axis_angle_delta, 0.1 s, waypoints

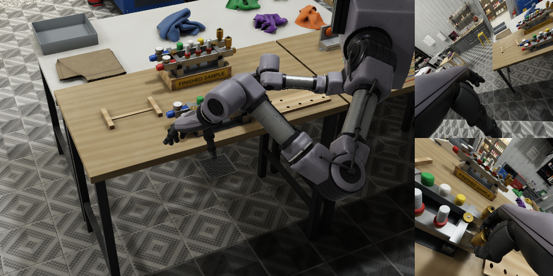R 342 -385 111, -1 1 -100, 40 -92 -1, 34, tips 15 23 124, 23 71 125, 5 71 126, -12 42 57, -28 39 52. L 480 400 458, 0 0 -100, -82 57 0, 96, tips 15 12 123, 26 -105 124, 5 -106 125, -16 -106 122, -40 -102 103. Base. Camera 334 1490 1335, 8 -79 -61, -99 -10 -1

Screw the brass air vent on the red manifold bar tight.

right position: 0.0 -0.1 0.1; rotation: 0.00 -0.03 1.00 27.0; gripper: 3.9; thumb: 0.0 -0.3 0.0; index: 0.1 0.4 0.0; middle: 0.0 0.3 0.0; ring: 0.0 -0.1 0.4; little: 0.0 -0.1 0.5
left position: 0.0 0.0 0.0; thumb: 0.0 0.0 0.0
base: 0.0 0.0 0.0
